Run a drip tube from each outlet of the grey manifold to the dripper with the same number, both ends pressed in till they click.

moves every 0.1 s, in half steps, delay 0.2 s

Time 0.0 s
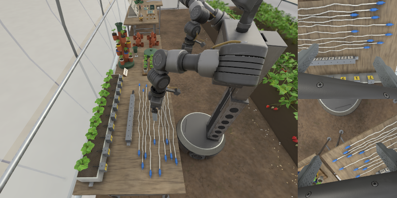C549 R564636462500600500473500404110e563551522 L510641357500600500473500404110e559549324

hold
B500500502
B500500508
B500500517
B500500527
L502500497 B500500536
B500500544
L502500497 B500500551
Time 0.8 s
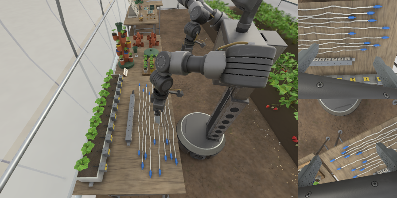C549 R563636458500600500478500402110e557551516 L515641350500600500478500402110e567549319

R501500498 B500500558
B500500564
B500500571
B500500575
L503500500 B500500580
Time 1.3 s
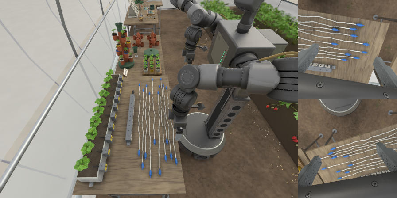C549 R562636442500600500498500400110e544551497 L537641327500600500498500400110e596550306

B500500582
B500500584
B500500586
L502498501 B500500588
B500500588
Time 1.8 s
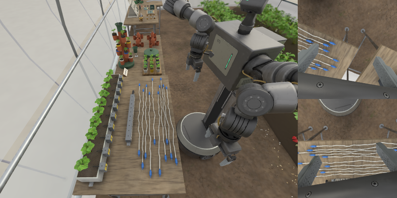C549 R567636419500600500527500404110e533551466 L576641301500600500527500404110e639550299

B500500585
B500500583
B500500580
B500500575
B500500571
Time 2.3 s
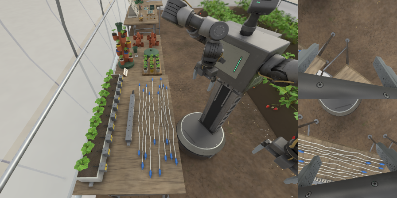C549 R578636397500600500555500416110e532551432 L623641288500600500555500416110e684550305

L497500500 B500500565
B500500559
B500500552
B500500544
B500500537
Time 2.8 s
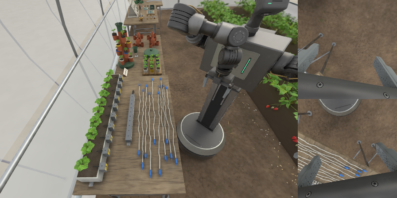C549 R592636384500600500573500432110e538551408 L661641288500600500573500432110e714550318

L497498500 B500500528
B500500519
B500500511
R496500502 L496500502 B504500503
B514500500
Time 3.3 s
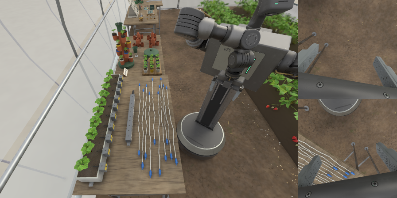C549 R599636379500600500580500440110e542551399 L677641291500600500580500440110e725550325

B530500500
R495502494 B545500500
B554500500
B558500500
B559500501
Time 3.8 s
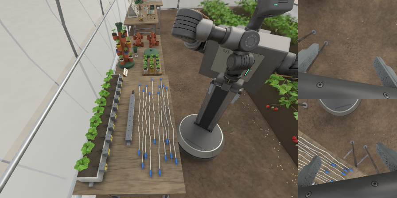C549 R591636369500600500580500440110e532551385 L670640281500600500580500440110e716550312

B552500501
L504496505 B541500501
B526500500
hold
B502500494
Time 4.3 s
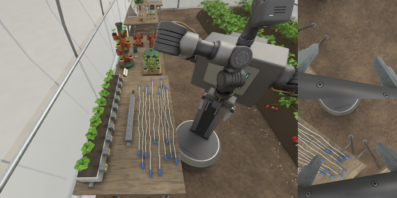C549 R574636346500600500580500441110e518551366 L654641259500600500581500441110e701549293

B499500484
B500500472
L491500498 B500500461
B500500451
L494500498 B500500443
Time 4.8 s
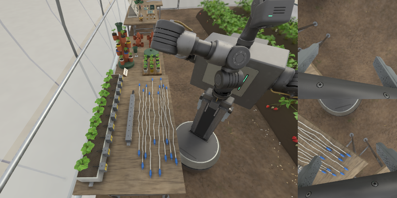C549 R571636348500600500577500436110e514551372 L646641257500600500577500436110e692549287

R499498504 B500500436
B500500429
L498498503 B500500423
B500500420
R497502500 B500500416
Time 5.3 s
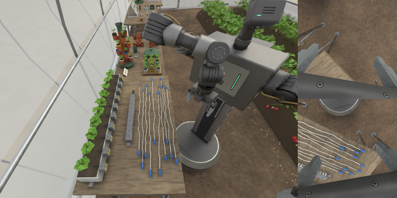C549 R558636360500600500561500421110e508551398 L610641254500600500561500421110e661549273

B500500416
B500500417
B500500418
B500500423
B500500427
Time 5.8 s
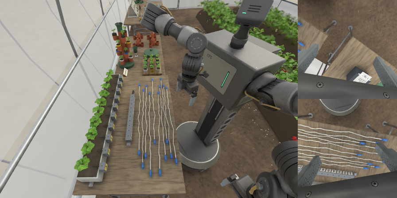C549 R544636380500600500535500406110e508551431 L563641264500600500535500406110e617549266

B500500434
B500500441
L503500500 B500500451
B500500461
L504500498 B500500470
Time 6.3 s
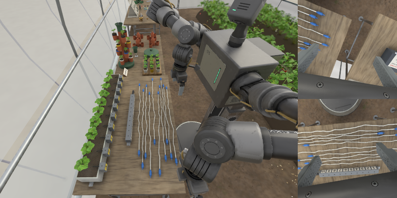C549 R539636398500600500511500401110e515551455 L528641281500600500512500401110e584549270

L502500497 B500500481
R500500497 L502500497
R501498496
hold
hold
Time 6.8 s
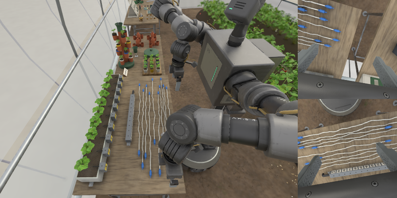C549 R538636404500600500504500400110e518551461 L519641288500600500504500400110e576549272

hold
hold
R493506510499502502460 L497498500501510508460
R487512518500506503460e503492517 L494496498506522519460
R477520531501512506460e504486525 L493488492509536534460
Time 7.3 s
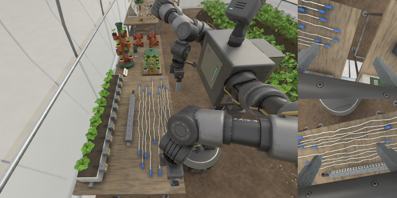C549 R538636404500600500504500400110e518551461 L519641288500600500503500400110e577550271

R471522539501516506460e499494532 L494482488510544547460
R477520535501514506460 L496484489508536543460
R483514523499510504460 L496490495503524530460e559580461
R485510517500508503460 L495492496500516520469e536570472
R484510518500506503473 L494492498500514517500
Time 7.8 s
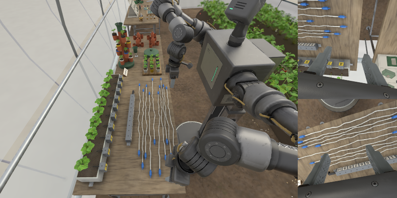C549 R533641411496600501493500400057e517551467 L518638285470595512473503404047e598568258

R488510516500506503500 L495492496501514518500
R491508516500506503500 L499492494500514520500e527580480
R489508514500506503500 L499492494499516522500e527558490
R488510516500508503500 L498490496497516520500e537514500
R486512519500508503500 L496490499495516521500e552478506
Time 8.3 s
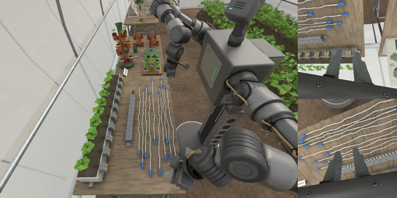C549 R529643416493600501487500401023e516552470 L517636284456588517460498408023e605586253

R486512519500508503500 L497490498495516521500e555460513
R487510518500508503500 L498490496496516522500e555458516
R487510518500508503500 L499488494495516524500
R480516527501512506500e503494517 L495488494487526535500
R469526539501518508500e505490516 L489488494476538549500
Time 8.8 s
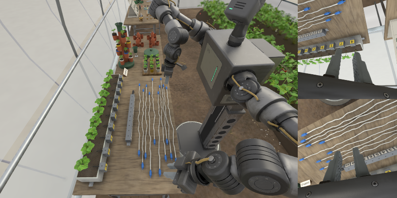C549 R526646420491600502480500402023e515554473 L516634284443579522448486416023e618579256

R464530548503524510500 L487490500465542554500
R463530550503526510500 L486496505456542550500
R460530550504526511500 L482506511445540541500
R459532549506524509500 L478514516438538534500
R460532550506524509500e492516514 L476524522434538526500
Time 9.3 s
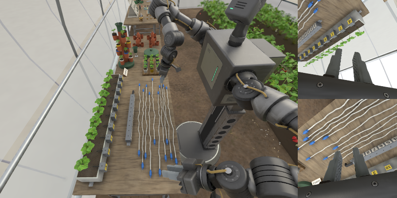C549 R518653431485599506463500407023e514556478 L513632283423558526439442446023e628580258

R462530549504526511500e501500508 L475532524431538516500
R464530548504526511500e500500503 L476536529428536507500
R463530550506526509500e495510506 L475540534427536501500
R460532550507526508500 L474544535428538494500
R459532549507528508500 L471548536430540488500
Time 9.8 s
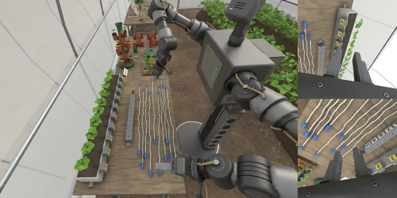C549 R508661443479597515443500418023e513558481 L507639289421558518443419512023e617587254

R462532549507528508500 L473550537433540483500
R462530549508526509500 L474550535437540481500e358600504
R469526542507522508500 L477542531444536481500e361580517
R476520532505516506500 L482532524456528482500e386544520
R481516529505514504500 L486526522465524484500e407510521
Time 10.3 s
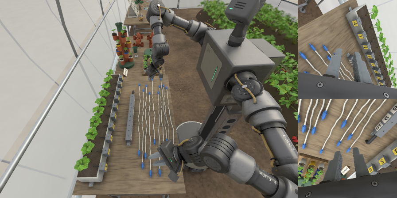C549 R498669456477594526425500434023e509565484 L500651299433574505451451572023e586608253

R481514526505514504500 L489524522469522485500e422476522
R480518527505514504500 L488528523466526482500e419456525
R477518531505516504500 L485532524465530479500e417444531
R475520534505516504500 L484534525464532478500e414442539
R471526539506518505500 L483540530459538472500e400440555
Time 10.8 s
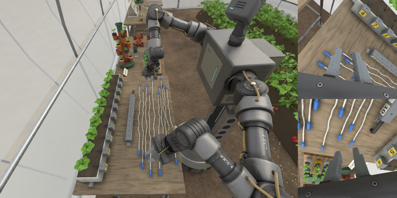C549 R492674463478592533417500445023e507570485 L496659305444583494467484593023e564602260

R465526544508522506500 L478544536453546466500e380438578
R463532547509524504500 L477550538453550460500e380436595
R462530549509524504500 L476550539454552458500e385434612
R463532547508522503500 L477550538458552456500e396440620
R464530548508522503500 L478548536460554456500e406456627
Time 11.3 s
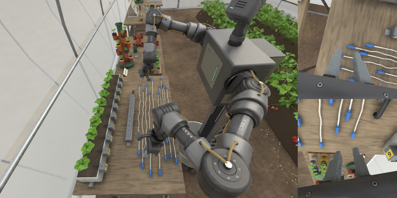C549 R484681474482588543408500462023e505578485 L491670313464591478506526596023e536587280

R467536545508522503500 L478550536464556454500e416486627
R470540540509520502500 L478550536467556453500
R471546533509518502500e490560490 L478552533471556451500
R477552528508518503500 L480554530472556450500
R485556521508516503500 L481556529475558449500
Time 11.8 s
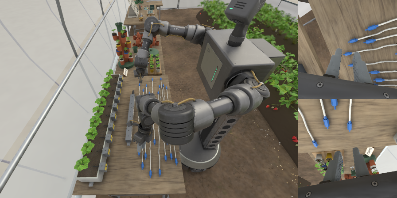C549 R475690486490585552402501480023e503590484 L484683323485590460563540567023e516585311

R490556513506512502500 L484558528478560449500
R496544505 L489556522482558450500
R500528500500502500500 L491556516486554455500
R500512500 L496548509491538468500
L499538504495520484500
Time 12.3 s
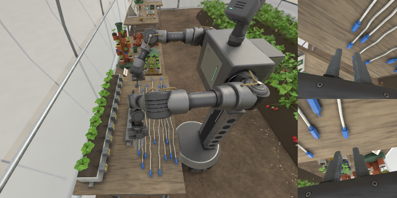C549 R472703490495582557400500491023e502602480 L480697329501584445598511518023e508599336

L499522502499508494500
L500508500
R501500498
hold
L500502500
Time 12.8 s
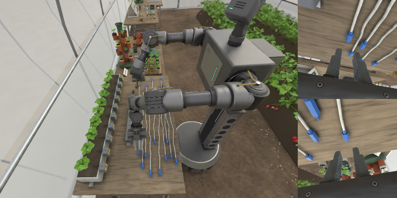C549 R472704490495582557400500491023e502603480 L480704330503582443600500504023e507604341

R500516500502504501500 L498516499
R498534499502506501500 L497534498
R498546499500506500500 L496544499500498500500
R496544499500504500500 L497546500
R499536502 L499538502
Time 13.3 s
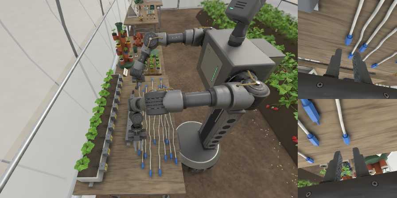C549 R472709489496582557400500494023e502609478 L479709330503582443600500505023e507609342

R500526500 L502526501
R500512500 L502512501
hold
R500500500 L498500499
R500500500500500500477 L500500500500500500477
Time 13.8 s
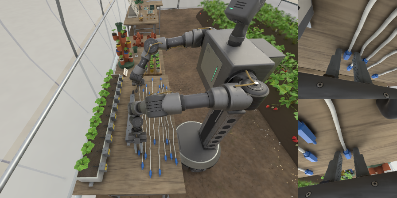C549 R471716489497582558400500495023e503614476 L479716330503582443600500505023e508614344

hold
hold
hold
hold
hold
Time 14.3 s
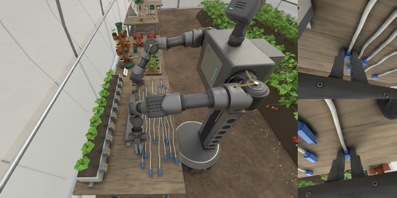C549 R471716489497582558400500495012e503614476 L479716330503582443600500505012e508614344

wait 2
R500484500 L500482500
R500462497497502500500 L499462502
R502426491493506500500 L500428507507494500500
R503400482487510500500 L502402514514486501500
R503384465478516499500 L502384521523478502500
R504382448472522501500 L501382526529472504500
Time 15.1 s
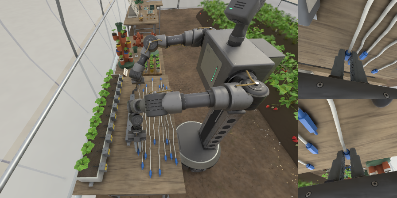C549 R471706488498584555400499497012e502602481 L479706331504584445600500508012e507603339

R501384431466526502500e515402533 L499384524532466507500e523394435
R502392417463528503500e519404524 L500392520536462509500e532398429
R501402401459530505500e519422521 L499402514538460513500e541418414
R499414390457532508500 L496414509541458515500
R489430380457532511500 L486430505540458520500
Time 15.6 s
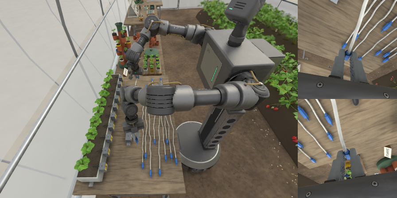C549 R471677472504595530402499518012e506578489 L479677337510595472594501535012e514578321

R476444371458532514500 L475444504538458523500
R461462367458534516500 L465462504535458526500
R449476368459534519500 L456476505534458528500
R441490367461532523500 L452488504532458531500
R437496369462532524500 L448496504528458533500
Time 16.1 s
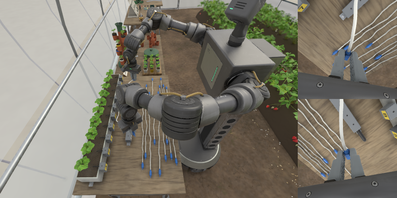C549 R466662440496600493411499546012e506577490 L473662338494600506574501567012e525575297

R433500371463532527500 L446500505525456536500
R430502376463534530500 L445500507525456541500
R433514386465534534500 L448502509521456543500
R439526398465534537500 L453504510517454545500
R453544423469534539500 L464508508514454545500
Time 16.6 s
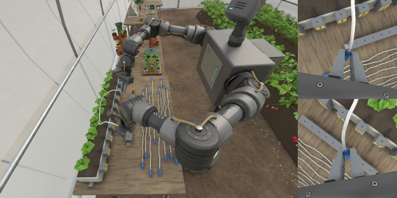C549 R449661408468589467428500570012e503588480 L459661340458589520543500590012e532585284

R468560449471534539500 L475512507510456547500
R483572475474534538500 L488514503507458545500
R496572492479530535500 L498512503501464538500
R503564502489518522500 L502510501499478524500
R503546502 L502508501
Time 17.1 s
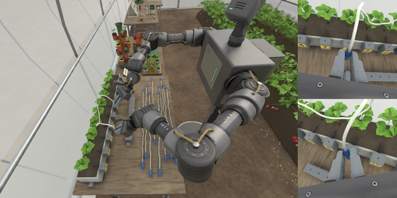C549 R440674393432563463452500588012e502610477 L452664341423563504505500600012e531597284

R500524503
L500502500500500500500
R502502501
hold
hold
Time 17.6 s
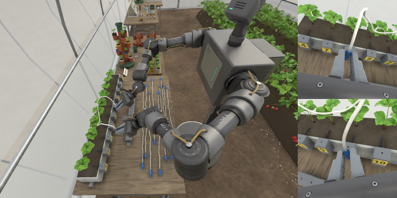C549 R440682393426558465457500590012e503615477 L453665341418557499498500600012e530599285

R500500500
R490500493
R473502485499500502500
R463504480 L509500502
R460506480 L525502506
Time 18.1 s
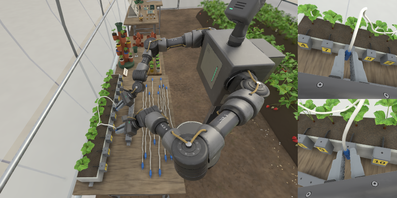C549 R439682392427558465456500590012e503616475 L453665341418558499498500600012e530599285

R469506485 L551508518
R482506491 L575518530
R492508497 L580532547e465508544
R497510500 L561548562
R499518502 L538564573
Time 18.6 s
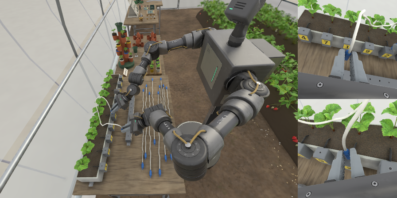C549 R431684388426557464457500590012e504618468 L464668346418557499498500600012e527601288

R499526504502502497500 L517580572
R500530503504500495500 L505586561500500500500
R502534501505500494500 L501592543e482544544
R500540503505500494500 L499580524e487516535
R500546503504500491500 L494556511e488498526
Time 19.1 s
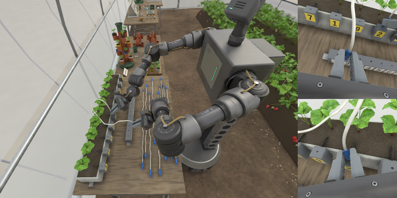C549 R431687388426558465457500590012e504620467 L472686362418557498498500600012e516613307

R502548504 L491534506
R500540503 L492518501
hold
hold
hold
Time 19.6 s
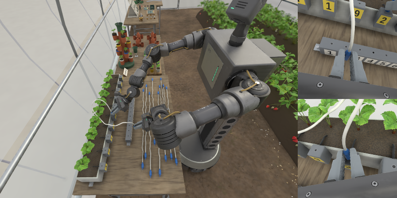C549 R431689388426557465457501590012e505622466 L472696365418557499499500600012e514613312

hold
hold
L491506498
L488508499
hold
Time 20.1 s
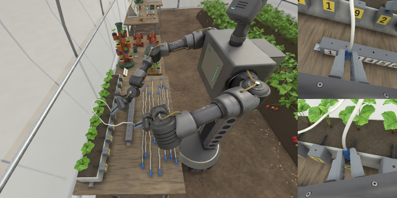C549 R431689388426557465457500590012e505622466 L472696365418557499499500600012e514613312

L491504498
hold
hold
R500524503505498494500
R500510500502498497500
R500502500501500498500
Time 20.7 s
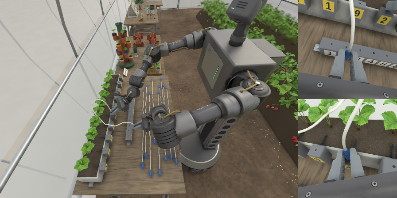C549 R431689388426557465457500590012e505621466 L471697365418557499499500600012e514613312

R498496499500500500500
hold
hold
hold
R500500500
